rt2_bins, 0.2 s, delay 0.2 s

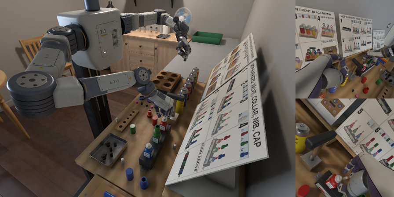R 519 -159 133, 3 1 -100, 96 26 3, 14, tips 15 26 125, 15 68 126, 7 42 71, -10 41 64, -21 39 57. L 455 154 284, -26 -72 -64, -94 34 0, 0, tips 33 -78 95, 28 -110 121, 5 -40 64, -9 -38 59, -22 -37 55. Base. Camera 684 -635 601, -37 71 -60, 89 46 -1

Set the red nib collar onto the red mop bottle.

0 128 128 130 128 128 128 221 128 128 128 128 128 128 127 129 128 128 127 128 128 128 129 128 128 128 128 128 128 255 128 128 128 128 128 128 128 128 128 128 128 128 128 128 128 128 128 128
